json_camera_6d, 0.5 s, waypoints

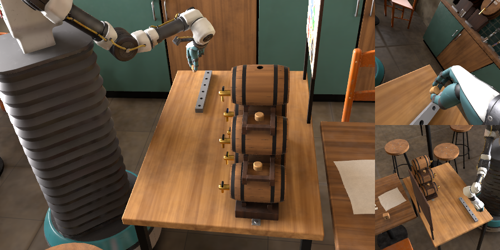R 29 -249 1710, 8 80 60, -31 -55 78, 16, tips 15 30 124, 24 61 125, 6 60 125, -10 42 56, -22 42 51. Base. Camera 918, -10 -79 -60
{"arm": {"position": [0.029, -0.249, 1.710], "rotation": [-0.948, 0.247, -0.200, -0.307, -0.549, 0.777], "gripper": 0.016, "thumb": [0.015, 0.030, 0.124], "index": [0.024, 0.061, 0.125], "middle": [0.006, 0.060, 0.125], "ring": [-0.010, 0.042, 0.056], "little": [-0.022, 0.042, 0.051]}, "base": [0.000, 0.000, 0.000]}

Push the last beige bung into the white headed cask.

{"arm": {"position": [0.099, -0.243, 1.520], "rotation": [-1.000, 0.027, -0.014, -0.027, -0.574, 0.819], "gripper": 0.001, "thumb": [0.016, 0.045, 0.120], "index": [0.022, 0.053, 0.122], "middle": [0.005, 0.054, 0.122], "ring": [-0.011, 0.042, 0.057], "little": [-0.022, 0.042, 0.051]}, "base": [0.000, 0.000, 0.000]}
